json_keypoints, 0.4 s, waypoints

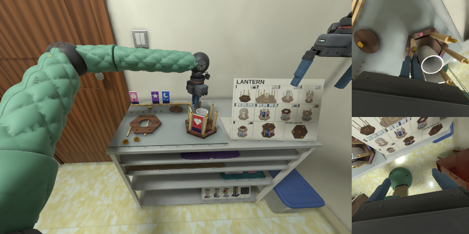R 561 -356 320, 0 0 -100, 0 -100 0, 110. L 711 1 127, 1 -1 -100, -75 -66 0, 6. Base. Camera 148 11 446, 80 13 -59, 16 -99 0
{"right": {"points": [561.7, -355.7, 440.3, 561.4, -290.7, 320.3, 561.3, -420.7, 320.4]}, "left": {"points": [709.9, 1.5, 246.7, 701.0, -7.9, 126.7, 720.5, 9.1, 126.7]}, "base": [0.0, 0.0, 0.000]}

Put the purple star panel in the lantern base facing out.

{"right": {"points": [561.4, -355.7, 440.5, 561.1, -290.7, 320.5, 561.0, -420.7, 320.6]}, "left": {"points": [709.6, 2.0, 280.1, 699.9, -8.2, 160.1, 721.0, 10.2, 160.1]}}
